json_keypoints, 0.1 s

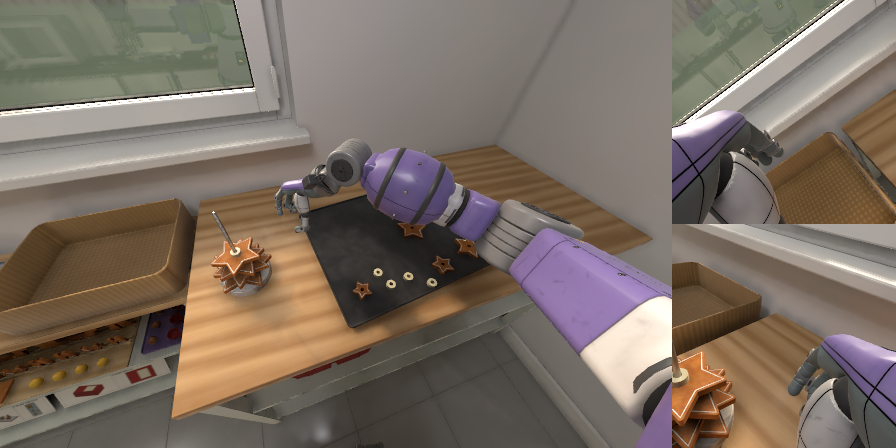R 526 56 118, -23 33 -91, 82 57 0, 38, tips 15 11 115, 15 85 117, 6 43 74, -10 40 66. L 441 447 345, 0 -1 -100, -99 -17 0, 96, tips 15 12 123, 21 -106 124, 4 -106 125, -13 -107 122. Base. Camera 142 -10 508, 68 -9 -73, -13 -99 0
{"right": {"points": [553.2, 16.4, 227.3, 501.5, 39.8, 117.6, 549.5, 73.2, 117.7], "thumb": [15.0, 10.7, 114.9], "index": [14.6, 84.9, 116.7], "middle": [6.0, 43.3, 74.2], "ring": [-9.9, 40.3, 66.0]}, "left": {"points": [440.5, 448.0, 465.2, 383.5, 437.3, 345.1, 497.8, 457.2, 345.2], "thumb": [15.1, 12.0, 123.1], "index": [21.1, -105.7, 124.2], "middle": [4.0, -106.2, 125.3], "ring": [-12.5, -106.9, 121.5]}, "base": [0.0, 0.0, 0.000]}

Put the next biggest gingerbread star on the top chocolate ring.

{"right": {"points": [549.8, -40.7, 223.3, 501.8, -9.8, 113.6, 555.5, 16.3, 113.7], "thumb": [14.8, 9.6, 116.4], "index": [14.6, 85.6, 117.9], "middle": [6.0, 43.3, 74.3], "ring": [-9.9, 40.4, 65.5]}, "left": {"points": [440.5, 448.0, 465.1, 383.5, 437.4, 345.1, 497.8, 457.3, 345.2]}, "base": [0.0, -0.2, 0.000]}
